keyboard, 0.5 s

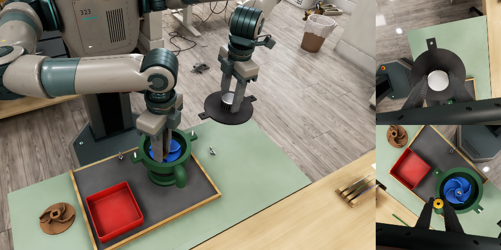R -40 585 464, 0 100 -1, 47 1 88, 26. L 157 567 658, 0 100 0, 45 0 -90, 54. Base. Camera 781, 4 72 70, 100 -5 0

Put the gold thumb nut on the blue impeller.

R> d3 f7 w44 q16 x9 L> x10
